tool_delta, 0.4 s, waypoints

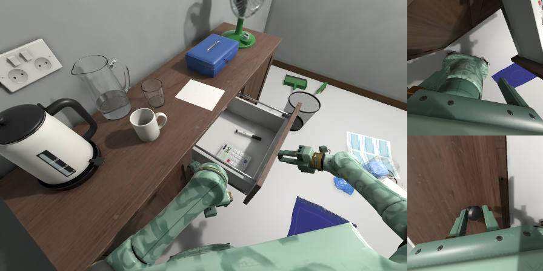R 337 656 354, -67 57 47, 47 82 -31, 35. L 12 578 130, 0 100 0, 98 0 19, 110. Camera 742, 0 82 58, 100 0 0

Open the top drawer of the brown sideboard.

R500501488498499500510 L500501500500500500500
